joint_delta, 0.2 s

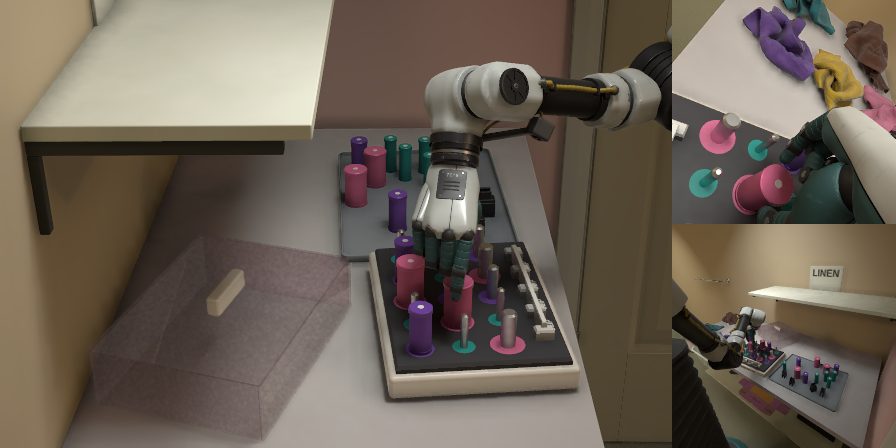R joints 19 12 88 38 -80 -44, 512 -229 109, 0 0 -100, 70 72 0, 27, tips 15 17 124, 15 76 125, 6 43 72, -10 40 64, -21 39 57. Torso joints 435. Base. Camera 1256 706 826, -46 -75 -47, -85 53 -3

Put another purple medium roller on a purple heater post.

R501520543516465527494t500504500i500496500m500500502r500500501l500500501 B500500500
